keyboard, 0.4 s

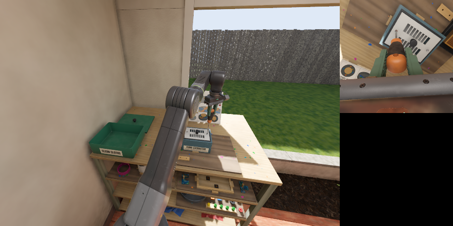R 263 432 711, -1 100 0, -89 -1 -45, 31. Camera 1577, 0 52 86, 100 0 0

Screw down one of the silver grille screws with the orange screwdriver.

> a1 e32 x10
